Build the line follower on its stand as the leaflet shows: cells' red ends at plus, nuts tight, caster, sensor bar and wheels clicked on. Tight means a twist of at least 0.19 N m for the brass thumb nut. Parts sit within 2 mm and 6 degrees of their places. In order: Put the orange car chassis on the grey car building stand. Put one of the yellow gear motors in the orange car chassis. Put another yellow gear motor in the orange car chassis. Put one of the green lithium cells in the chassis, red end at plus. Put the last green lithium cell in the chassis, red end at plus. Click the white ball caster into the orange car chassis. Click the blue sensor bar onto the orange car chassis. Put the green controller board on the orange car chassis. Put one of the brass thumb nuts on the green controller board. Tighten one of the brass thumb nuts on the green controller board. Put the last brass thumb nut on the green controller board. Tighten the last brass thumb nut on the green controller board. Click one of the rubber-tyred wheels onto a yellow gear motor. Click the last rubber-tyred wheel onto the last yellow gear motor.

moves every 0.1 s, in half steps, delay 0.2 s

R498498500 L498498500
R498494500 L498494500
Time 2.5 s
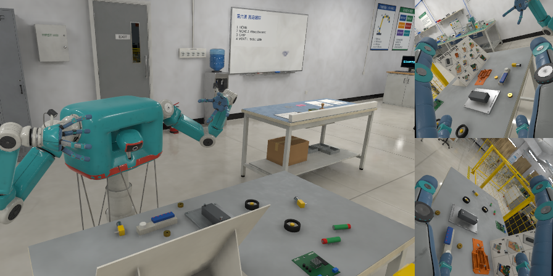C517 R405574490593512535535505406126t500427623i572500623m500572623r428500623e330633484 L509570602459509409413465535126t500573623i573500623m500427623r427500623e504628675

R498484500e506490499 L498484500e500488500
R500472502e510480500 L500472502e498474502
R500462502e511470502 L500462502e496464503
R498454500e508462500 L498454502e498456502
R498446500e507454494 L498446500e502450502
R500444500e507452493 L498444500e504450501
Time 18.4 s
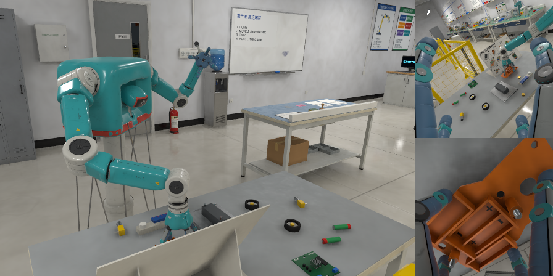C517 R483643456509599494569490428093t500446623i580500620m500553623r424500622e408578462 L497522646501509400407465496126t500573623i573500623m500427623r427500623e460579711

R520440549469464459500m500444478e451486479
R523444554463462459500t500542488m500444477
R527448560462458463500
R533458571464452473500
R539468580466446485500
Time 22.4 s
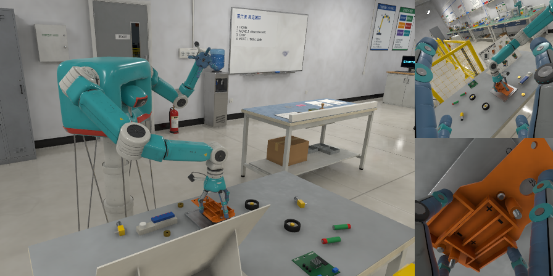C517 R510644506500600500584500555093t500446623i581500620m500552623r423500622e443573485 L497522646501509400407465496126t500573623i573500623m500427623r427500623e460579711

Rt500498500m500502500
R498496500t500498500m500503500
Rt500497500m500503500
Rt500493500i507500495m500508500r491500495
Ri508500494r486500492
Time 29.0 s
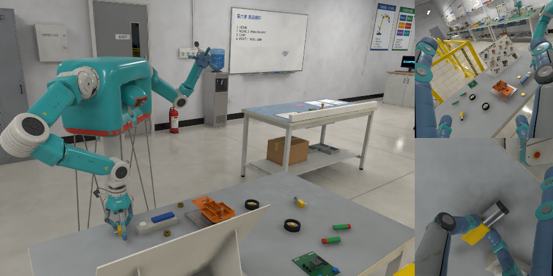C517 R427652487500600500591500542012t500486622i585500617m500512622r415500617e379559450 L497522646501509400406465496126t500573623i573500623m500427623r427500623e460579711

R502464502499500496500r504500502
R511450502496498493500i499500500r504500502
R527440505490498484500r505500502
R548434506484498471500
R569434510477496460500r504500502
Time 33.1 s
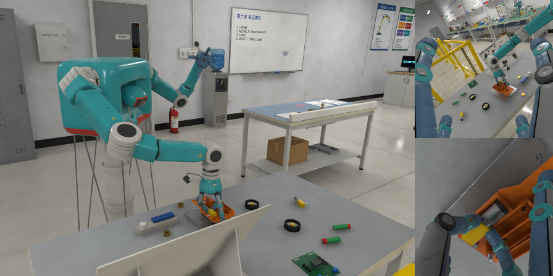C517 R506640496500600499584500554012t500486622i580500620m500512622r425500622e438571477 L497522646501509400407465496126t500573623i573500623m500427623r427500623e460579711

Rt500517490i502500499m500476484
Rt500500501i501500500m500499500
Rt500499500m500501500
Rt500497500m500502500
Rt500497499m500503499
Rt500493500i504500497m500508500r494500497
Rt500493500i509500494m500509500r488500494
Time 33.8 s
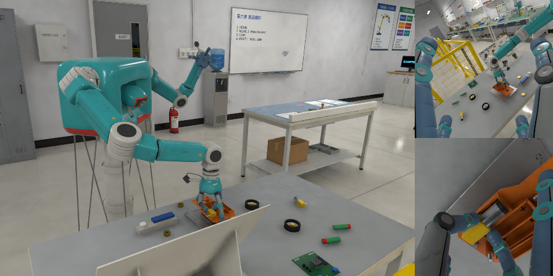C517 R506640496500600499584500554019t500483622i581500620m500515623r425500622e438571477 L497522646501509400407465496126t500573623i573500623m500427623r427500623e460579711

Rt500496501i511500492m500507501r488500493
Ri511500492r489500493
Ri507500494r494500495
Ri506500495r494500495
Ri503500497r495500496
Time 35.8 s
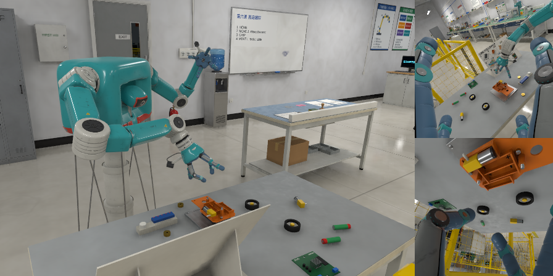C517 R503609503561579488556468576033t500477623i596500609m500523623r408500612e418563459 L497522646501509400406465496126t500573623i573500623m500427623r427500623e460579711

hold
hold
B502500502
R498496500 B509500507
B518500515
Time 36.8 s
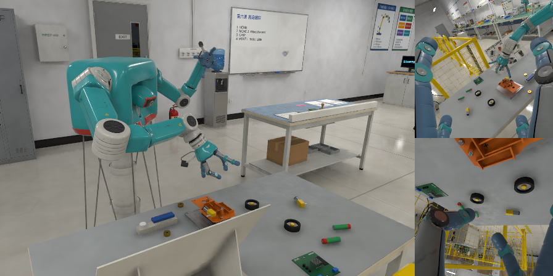C517 R523608508563578492550468581033t500477623i596500609m500523623r408500612e446564458 L506522650508509401407465489126t500573623i573500623m500427623r427500623e467579713

L503498504 B564505546
B567505547
R500498502 B569506545
B569507542
B568508538
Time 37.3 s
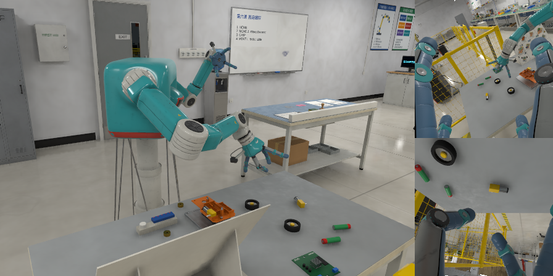C517 R571608529563578505533468589033t500477623i596500609m500523623r408500612e508564466 L526522665528509404411465471126t500573623i573500623m500427623r427500623e475579719

R498496500 B565509532
B561509525
B556510520
B549510515
R498496498 L498498498 B541511510
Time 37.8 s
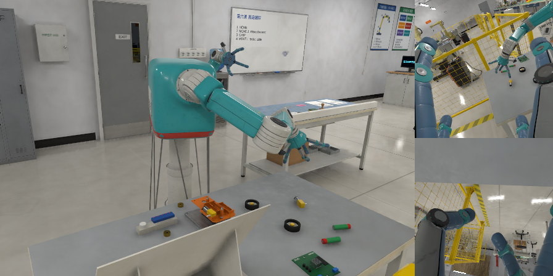C517 R616608559561578517515468594033t500477623i596500609m500523623r408500612e565564484 L545522684546509412418465454126t500573623i573500623m500427623r427500623e484579726

L495496497 B532512504
B523512496
B513513489
B503514482
B498514480
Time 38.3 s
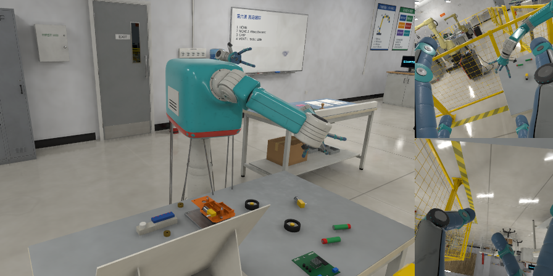C517 R637608577558578523506468595033t500477623i596500609m500523623r408500612e589564494 L556522695554509416423465447126t500573623i573500623m500427623r427500623e490579730

B497512486
B497512484
B496511478
R498498498 B496511473
B496509471
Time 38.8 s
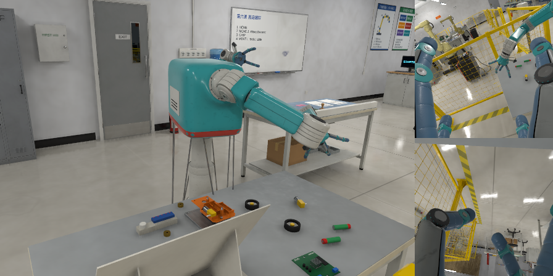C517 R636608569560578519512468594033t500477623i596500609m500523623r408500612e581564489 L562522692549509413420465452126t500573623i573500623m500427623r427500623e500579731

R498496498 B497508465
L502498500 B498507460
B498507453
R500498498 B497505447
B498504444
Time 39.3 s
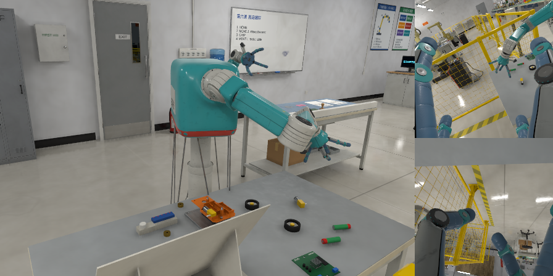C517 R629608550562578510526468591033t500477623i596500609m500523623r408500612e565564479 L575522682535509407414465464126t500573623i573500623m500427623r427500623e518579730

B499502442
B499500436
L502496498 B499499430
R498498498 L498496498 B500497427
B501495425
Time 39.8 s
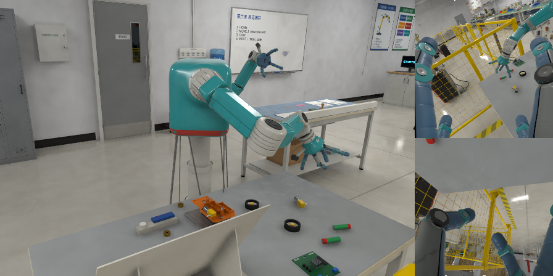C517 R616608526563578497543468584033t500477623i596500609m500523623r408500612e535564469 L589522666516509402408465482126t500573623i573500623m500427623r427500623e546579724

B501493422
R500496498 B501491418
B501489417
B501487418
B501484419
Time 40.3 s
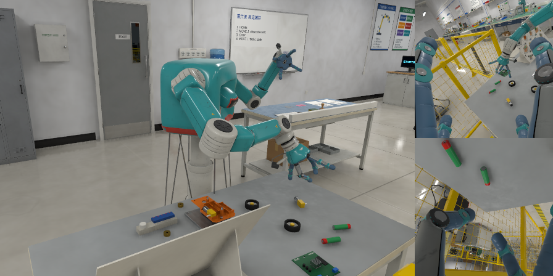C517 R590608497559578479565468568033t500477623i596500609m500523623r408500612e496563465 L604522639487509401407465509126t500573623i573500623m500427623r427500623e581579706

L500498498 B500482420
B499480421
B499477421
B500474420
B499471423
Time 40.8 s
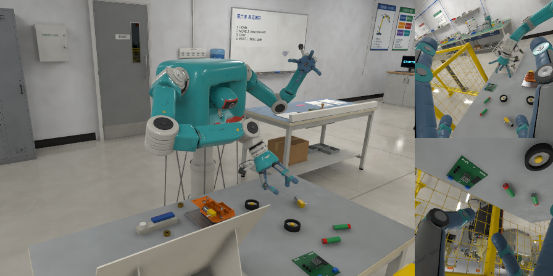C517 R555608474550578462584468544033t500477623i596500609m500523623r408500612e455563474 L613522605457509410414465538126t500573623i573500623m500427623r427500623e613579676

B499469427
R500496502 B498467428
L498496502 B498463434
B498461438
B498459436
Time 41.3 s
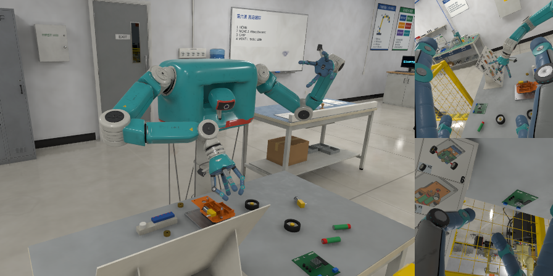C517 R515608463535578448593468516033t500477623i596500609m500523623r408500612e421563493 L611522569431509428431465563126t500573623i573500623m500427623r427500623e633579637

B498456441
B498454442
B500452431
B502451427
B505449438
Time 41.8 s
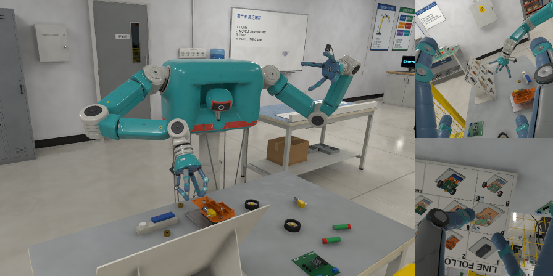C517 R486608464523578441595468494033t500477623i596500609m500523623r408500612e400563516 L603522545416508446447465577126t500573623i573500623m500427623r427500623e640579606

B506448451
B507447469
B507445480
R500498500 B506444484
L498498500 B505443488
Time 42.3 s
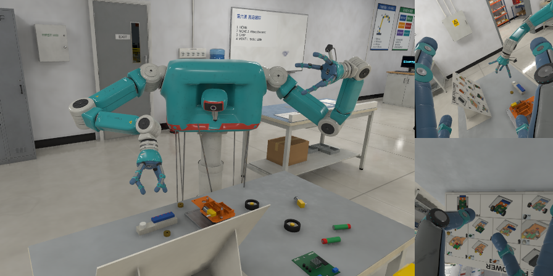C517 R453608472507578437590468471033t500477623i596500609m500523623r408500612e385563540 L588522521405508469468465588126t500573623i573500623m500427623r427500623e639579573

B504442489
R501494506 B503441489
B503440490
B503440489
hold
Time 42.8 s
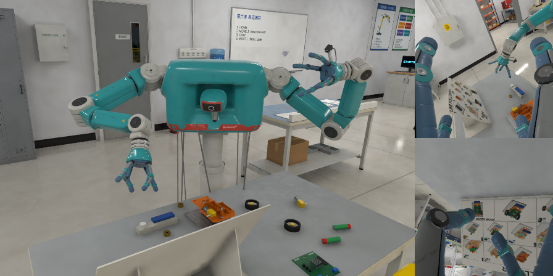C517 R446608474503578437588468465033t500477623i596500609m500523623r408500612e383563546 L583522514404509475473465590126t500573623i573500623m500427623r427500623e638579564

hold
L503496505
hold
hold
R500498500
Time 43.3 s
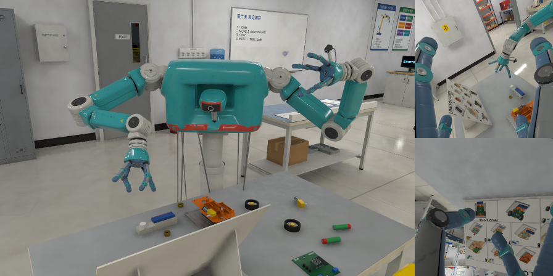C517 R445608474503578437588468464033t500477623i596500609m500523623r408500612e383563546 L583522513403509475474465590126t500573623i573500623m500427623r427500623e638579564

hold
hold
hold
hold
B500500500
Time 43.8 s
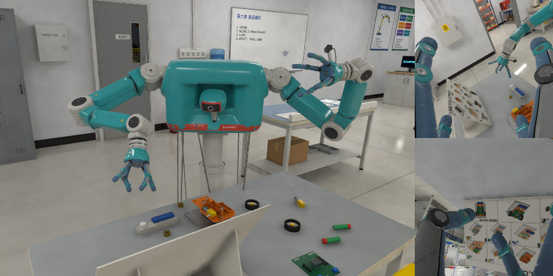C517 R444608474502578437587468463033t500477623i596500609m500523623r408500612e382563547 L582522512403509476475465590126t500573623i573500623m500427623r427500623e637579563

L500496500
L495490503501502504500
R509494502 L497478515504502507500e505496503
R508496498500498500500 L495472515507506513500e509492506
R502498500 L489464517510508518500e509490504
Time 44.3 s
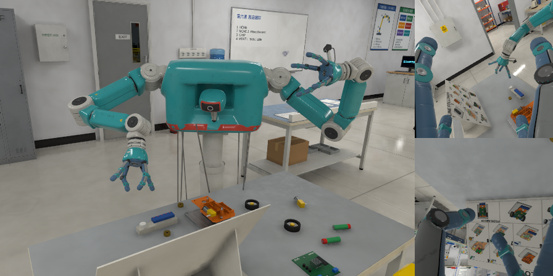C517 R444608475502578437587468463033t500477623i596500609m500523623r408500612e382564547 L581520513403506478477463590126t500573623i573500623m500427623r427500623e638579562

R497498505500500500500 L481454518511512522500e508488498
R495498505 L480446521515514525500e509484496
R495496503500502500500 L482440520521516530500e512482498
R498496502 L486432519525518534500e512480500
L490424518530520537500e514476499
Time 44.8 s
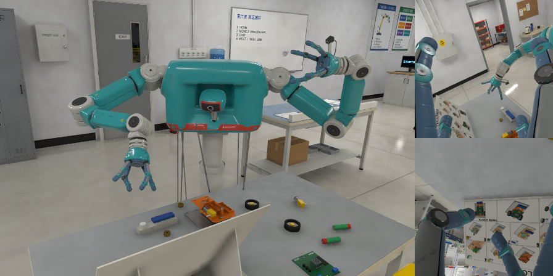C517 R444608474502578437587468464033t500477623i596500609m500523623r408500612e382564547 L577508518402487488496448585126t500573623i573500623m500427623r427500623e641575563

L493420518537522539500e515476501
L498420511545522542500e517474503
L504420499554524544500e517472503
L507424484560524545500e517470503
L510430471567524546500e517466505
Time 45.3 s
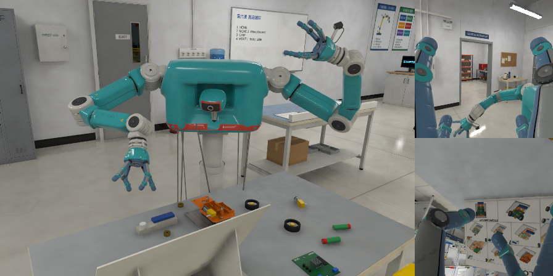C517 R444609474502578437587468463033t500477623i596500609m500523623r408500612e382564547 L576489521409458496531428562126t500573623i573500623m500427623r427500623e645567563

L513442456574522544500e518466507
L516456438581520545500e515464505
L517476423587518543500e516462507
L512498412592516542500e516460509
L508516411596514539500
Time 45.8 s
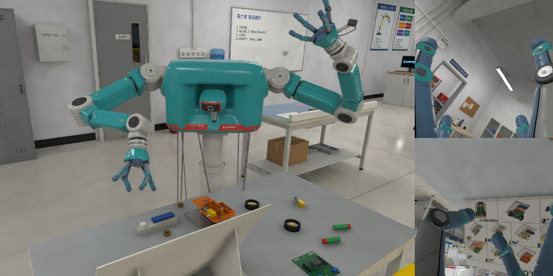C517 R444608474502578437587468463033t500477623i596500609m500523623r408500612e382563547 L580473508430433474569428498126t500573623i573500623m500427623r427500623e650557564

L501530416593508536500
L494538430588504531500
L483538448583500526500e504446489
L476536470577498519500e501446485
L471538488572496512500e499446484
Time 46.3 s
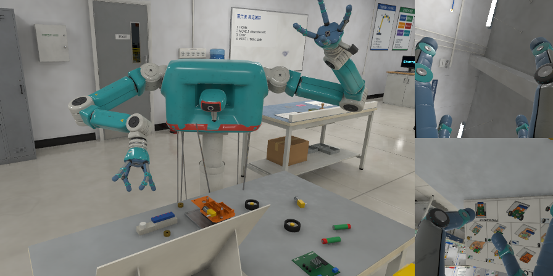C517 R444608474502578437587468463033t500477623i596500609m500523623r408500612e382563547 L580481485446455429584481448126t500573623i573500623m500427623r427500623e652544564

L472542504569494506500e497442486
Re500500500 L477546517566492501500e498442492
L483552528562488495500e497444495
L492556538562486491500e495446497
L502556549559484488500e496448503
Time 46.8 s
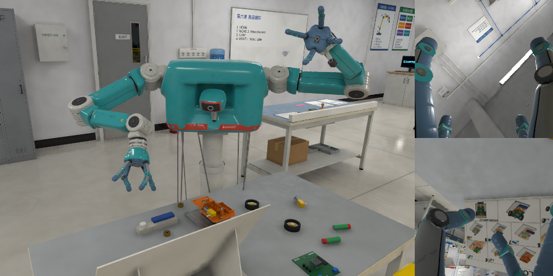C517 R444608474502578437587468463033t500477623i596500609m500523623r408500612e382564547 L573495484453505412587521455126t500573623i573500623m500427623r427500623e652530561

L509554555554482485500
L516550560550482484500
L524546565545482482500
L528540566541480481500
L532532565537482480500
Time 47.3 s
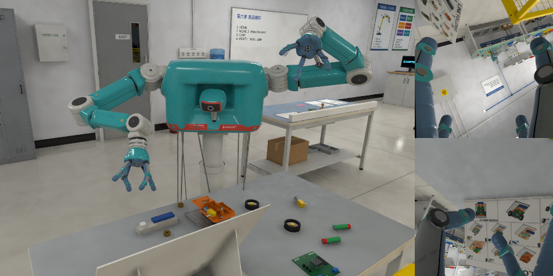C517 R444608474502578437587468463033t500477623i596500609m500523623r408500612e382564547 L577513499473557422596525485126t500573623i573500623m500427623r427500623e651518563

L533524561530484479500
L532518557527484480500
L529514551523484483500
L526510546521488485500
L522506538518490486500
